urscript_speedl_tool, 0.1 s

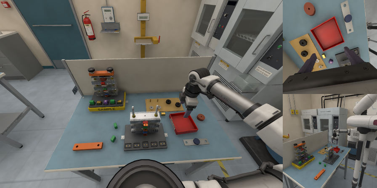R 247 475 376, 0 100 1, -9 1 -100, 91. Base. Camera 644, 0 69 72, 100 0 0

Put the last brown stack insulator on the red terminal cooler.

speedl(in_tool([0.255, -0.100, 0.091, 0.02, 0.00, 0.15]), a=5)
rq_move(45)
set_base([0.000, 0.000, 0.00])
